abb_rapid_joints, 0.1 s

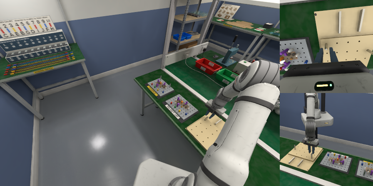R joints 17 47 98 0 36 24, 598 -162 834, -1 0 -100, -65 -76 1, 21. Torso joints 518. Base. Camera 0 175 1551, 66 22 -72, 31 -95 0
MoveAbsJ [16.7,46.6,97.7,-0.4,36.0,24.4], vmax, fine, tool0;
g_MoveTo 20.9;
Set_torso [518.4];
Set_base [0.0,0.0,0.0];

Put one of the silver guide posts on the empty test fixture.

MoveAbsJ [16.7,47.1,97.6,-0.4,35.6,24.5], vmax, fine, tool0;
Set_base [-0.1,0.0,0.0];
